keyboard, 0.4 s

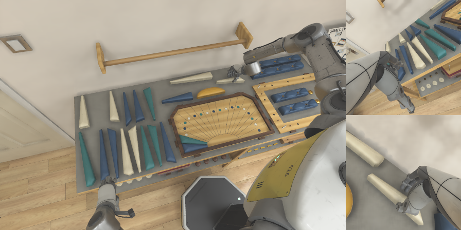R 460 981 847, 0 100 0, -28 0 96, 38, tips 14 24 134, 25 78 135, 7 79 135, -11 77 131. L -211 865 73, 0 100 0, 35 0 -94, 104, tips 9 10 133, 25 -112 135, 6 -113 135, -11 -113 131. Base. Camera 1839, 4 88 48, 100 -4 0

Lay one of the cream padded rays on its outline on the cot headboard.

R> f13 x7 thumb 0 -3 1 index 0 -3 1 middle 0 -6 0 ring 0 -5 0
